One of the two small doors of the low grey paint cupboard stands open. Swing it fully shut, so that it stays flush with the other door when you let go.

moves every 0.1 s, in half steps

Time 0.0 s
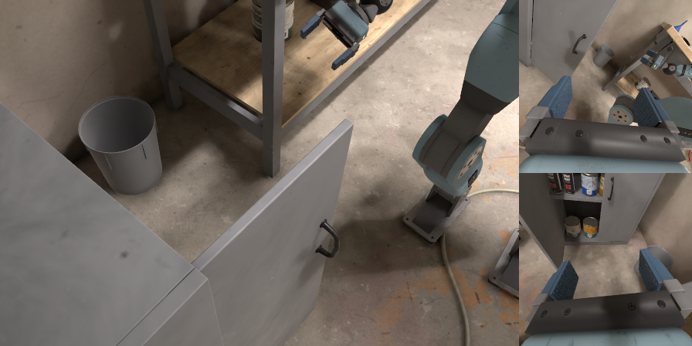C555 R531698477425534443433468568094e612615561 L624682359410523537525457587094e742644400

R500500500500500500460
R506498492490504494460
R517496477473508485460
R524494468463512479460
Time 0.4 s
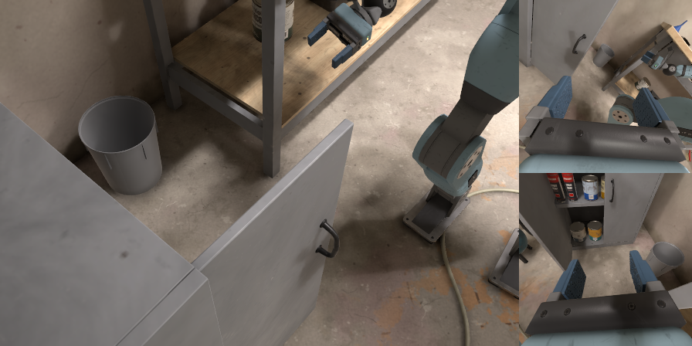C555 R533697473425532441435483574058e611615561 L624682360410523537525457587094e742644400

R526492467461514475460
R527492462459514474460
R526492459461514472471
R527492455464514472500
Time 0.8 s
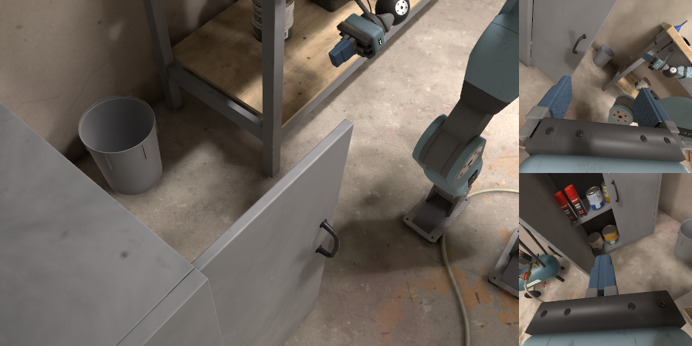C555 R539695465425529441444520580000e612617559 L624682359410523537525457587094e742644400

R529490451466516469500
R529490441469516466500
R531488429473514464500
R529488422477512465500
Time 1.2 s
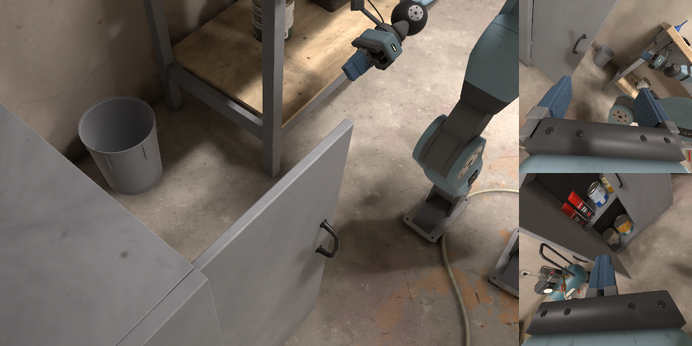C555 R545693453426534442461548578000e622623552 L624682360410523537525457587094e742644400

R528488421482510469500e581538429
R526486420488510474500e537530444
R526486417495510478500e477524468
R525484409504510477500
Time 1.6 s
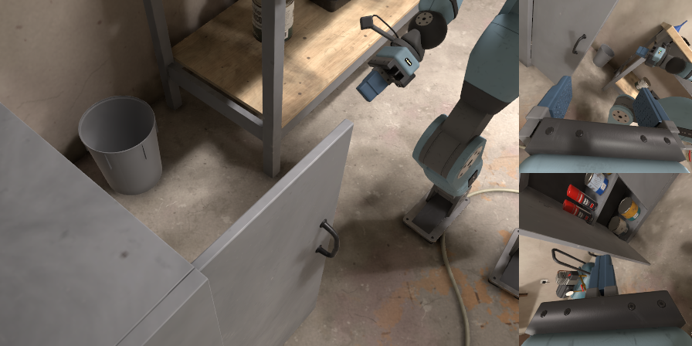C555 R551690432430545445481562576000e629630539 L624682359410523537525457587094e742643400

R527480397511508475500
R526472389518506473500
R520464386524502478500
R511460388527500484500
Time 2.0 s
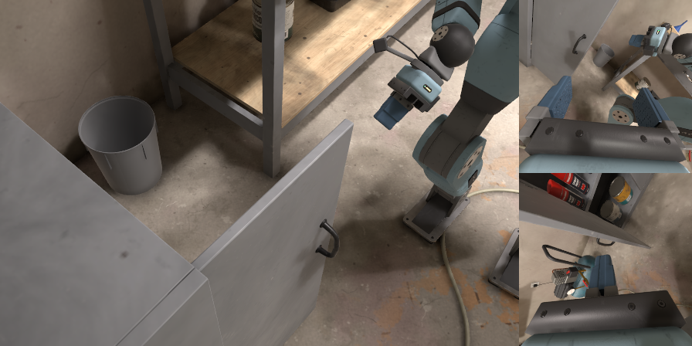C555 R556683407437564456494553585000e614639525 L624682360410523537525457587094e742643400

R501456391530500489500e458542376
R490454392534502497500e463534361
R476458396535504506500e469522354
R458466404533508507500e468510352
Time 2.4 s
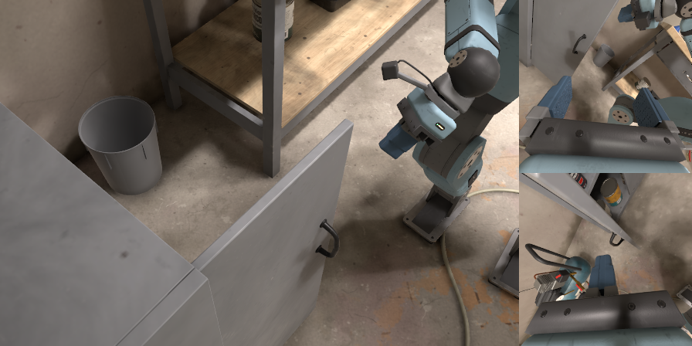C555 R553674386437573472496533594000e606646495 L624682359410523537525457587094e742644400

R437474413535514508500e461498354
R425484431532522509500e459488366
R424494454528530508500e462480384
R432500482521528502500e469480416
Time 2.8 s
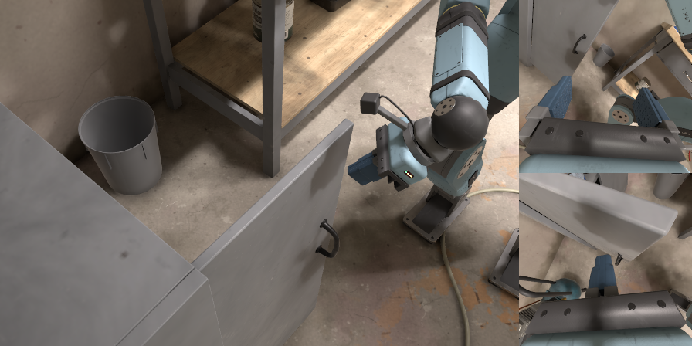C555 R535670370431572505514506599000e596644466 L624682359410523537525457587094e742644400

R444500505514524499500e475486452
R451502524508518499500e479492482
R453500534507512498500e481498504
R447500544504506495500e476500519
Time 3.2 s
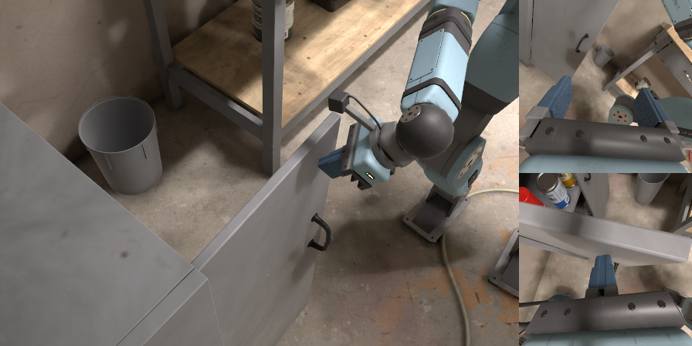C555 R525671374433572518525499597000e591642460 L624682359410523537525457587094e742644400

R433500551501504496500e478502526
R421500553501500496500e490502518
R412502551501498496500e480500517
R407502542501494498500e477496509
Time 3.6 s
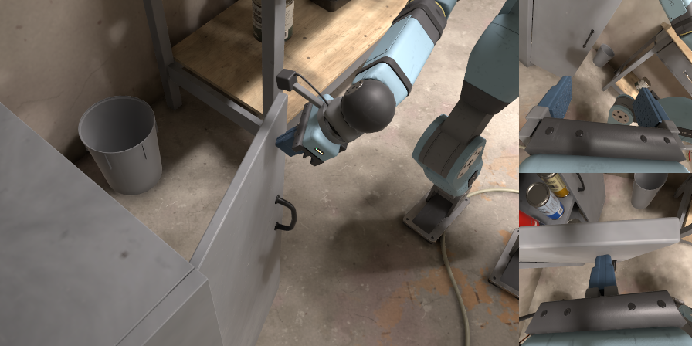C555 R506671387436575519525497597000e587642464 L624682359410523537525457587094e742644400

R401500534500492500500e473494501
R398498524499490502500e473490488
R396498517499488504500e466486484
R397500507500488506500e464482475
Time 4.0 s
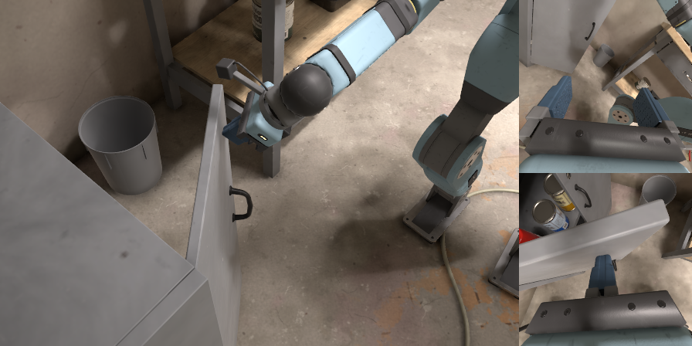C555 R483671393434574514518498598000e580640463 L624682359410523537525457587094e742644400

R395498497500486506500e455478470
R400498488499484507500e448472472
R405498482499484507500e452468464
R413498476498482506500e450466463
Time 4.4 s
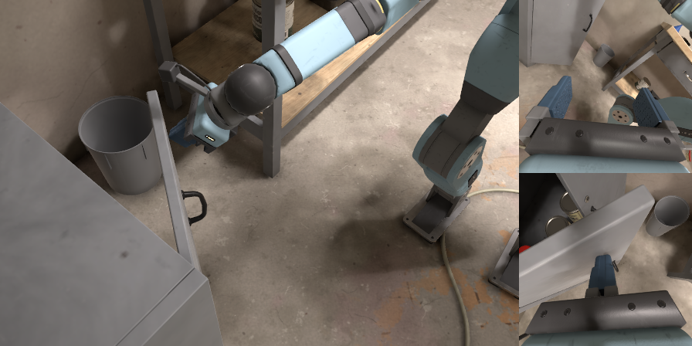C555 R460671390430571506506498600000e569633455 L624682360410523537525457587094e742644400

R421498470498482506500e448462469
R428498468496482507500e456460463
R438498465496482507500e459460462
R447498463496484505500e455458473
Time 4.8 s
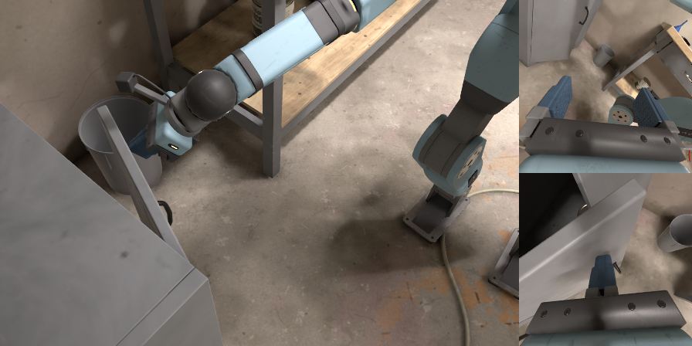C555 R446671384427568496495500600000e558624447 L624682360410523537525457587094e742643400

R450498466496484505500
R458498469496484505500
R465498470496486505500e471458470
R472498474496488505500e475460468
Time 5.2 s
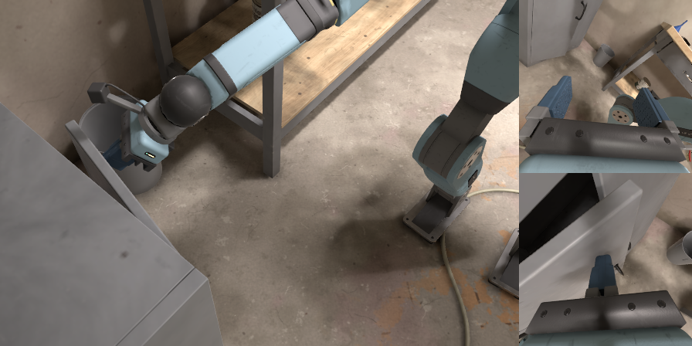C555 R435670377425565485482503598000e549615442 L624682360410523537525457587094e742644400

R478498476496490502500e474464478
R486500486497494500500e481476489
Re493490496
hold
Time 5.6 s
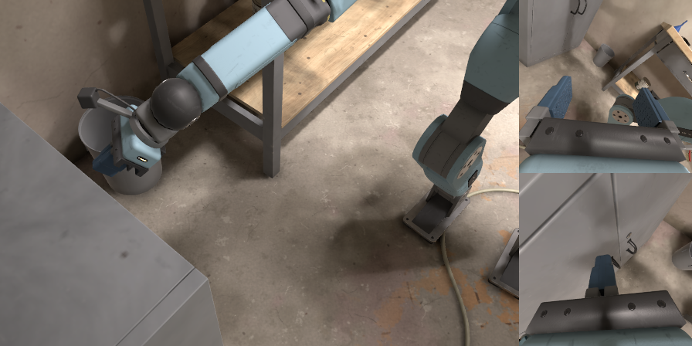C555 R433670375425564481479504598000e545609438 L624682359410523537525457587094e742644400

hold
R504500501
R519502511501506498500
R540502524503512497540
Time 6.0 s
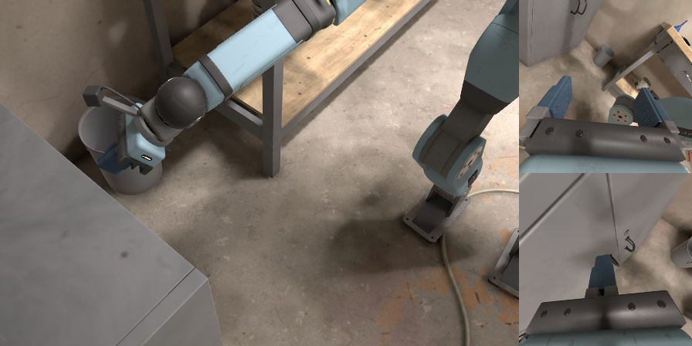C555 R436670376426565484482504598000e547612440 L624682359410523537525457587094e742644400

R564502536505518494540
R578502545506524492540
R580502544506526492540e576558525
R574502542505524494540
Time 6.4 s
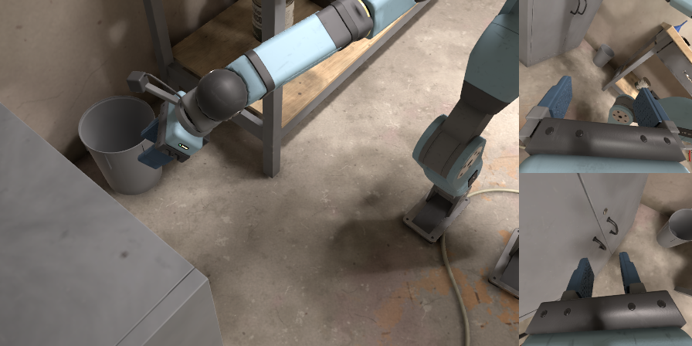C555 R453670386428569499499500600052e564627445 L624682359410523538525457587094e742644400

R557502532504518495540
R537502521504512495531
R518502510
hold
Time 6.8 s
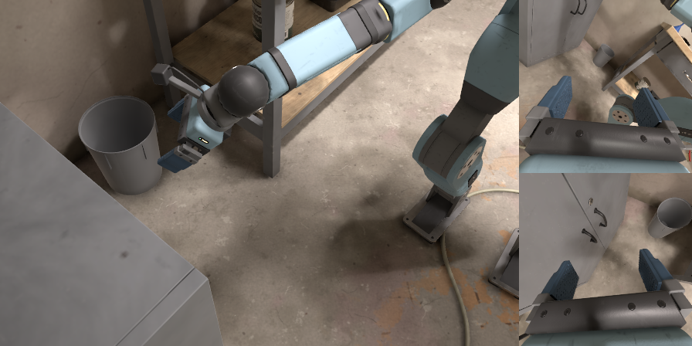C555 R460671389430571505506499600094e572632447 L624682359410523537525457587094e742644400

R500500500500502500500
hold
hold
hold
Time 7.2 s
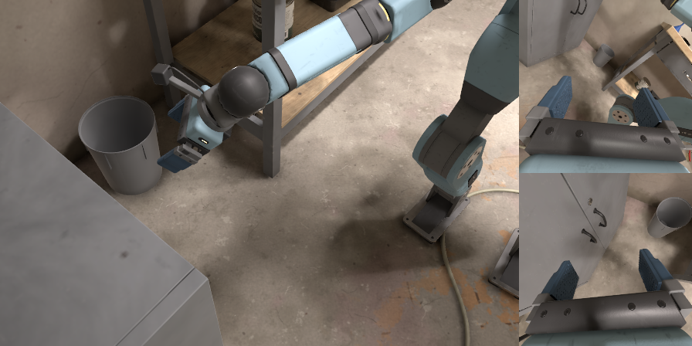C555 R460671389430571506507499600094e573632447 L624682359410523537525457587094e742644400

hold
hold
hold
hold
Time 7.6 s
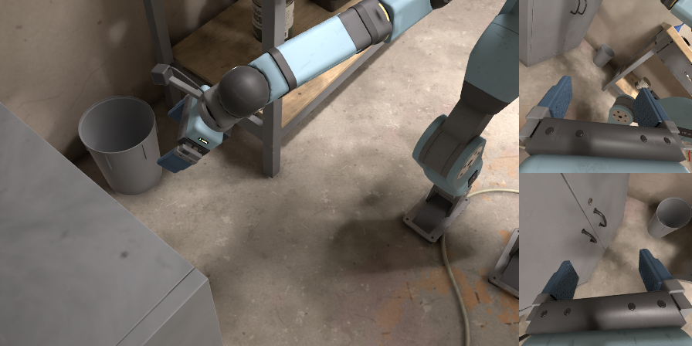C555 R460671389430571506507499600094e573632446 L624682359410523537525457587094e742644400

hold
hold
hold
hold
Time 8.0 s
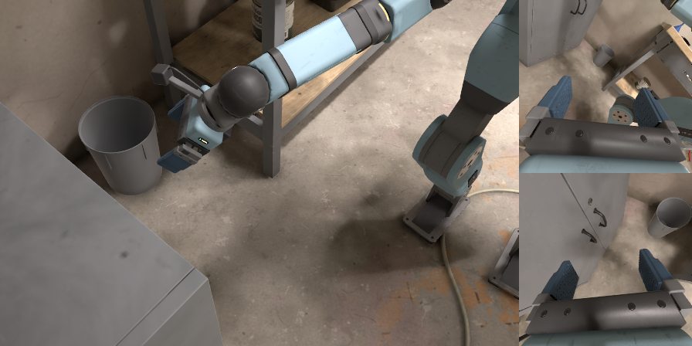C555 R460671389430571506507499600094e573632446 L624682359410523537525457587094e742644400

done
